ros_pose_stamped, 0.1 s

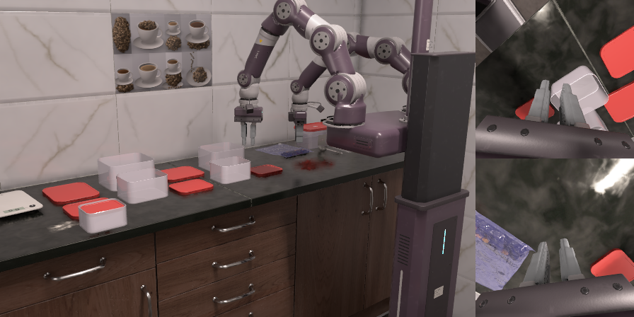R 540 -58 950, 0 -1 -100, -82 58 0, 20. L 401 308 1013, 0 0 -100, 71 70 0, 20. Base. Camera -1030 1366 1411, 79 -56 -25, -58 -82 0
right_pose: {position: {x: 0.5395, y: -0.0585, z: 0.9497}, orientation: {x: 0.460, y: -0.888, z: 0.002, w: 0.003}}
right_gripper: {position: 0.0198}
left_pose: {position: {x: 0.4009, y: 0.3083, z: 1.0131}, orientation: {x: 0.385, y: 0.923, z: 0.000, w: 0.000}}
left_gripper: {position: 0.0198}
base: {forward: 0.0000, left: 0.0000, turn_left: 0.000}

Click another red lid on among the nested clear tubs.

right_pose: {position: {x: 0.5370, y: -0.0493, z: 0.9538}, orientation: {x: 0.483, y: -0.876, z: 0.002, w: 0.003}}
left_pose: {position: {x: 0.4094, y: 0.3021, z: 1.0171}, orientation: {x: 0.413, y: 0.911, z: 0.000, w: 0.000}}
